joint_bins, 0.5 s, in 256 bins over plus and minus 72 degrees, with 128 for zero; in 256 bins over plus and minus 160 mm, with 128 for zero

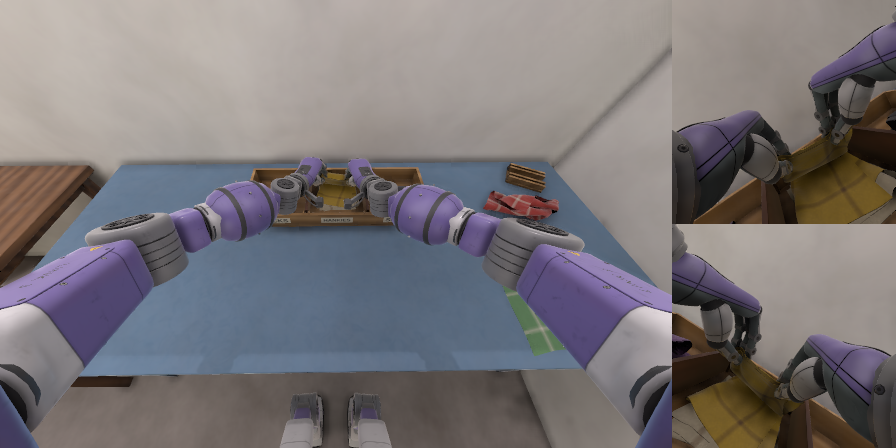R joints 69 22 -80 63 -25 -25 100, 670 -42 93, 51 22 -83, 83 15 54, 0, tips 15 40 126, 20 52 126, 3 49 126, -13 47 121. L joints 71 22 -82 60 -28 -20 106, 676 44 94, 49 -26 -83, -82 18 -54, 0, tips 16 -42 123, 21 -55 125, 4 -54 124, -12 -51 122. Torso joints 496. Base. Head 0 54. Camera 122 0 600, 59 0 -81, 0 -100 0

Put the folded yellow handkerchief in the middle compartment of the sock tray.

119 124 132 121 111 130 139 0 128 128 128 128 128 128 128 128 128 128 128 128 116 123 141 118 103 136 139 0 128 128 128 128 128 128 128 128 128 128 128 128 128 128 128 128 128 128
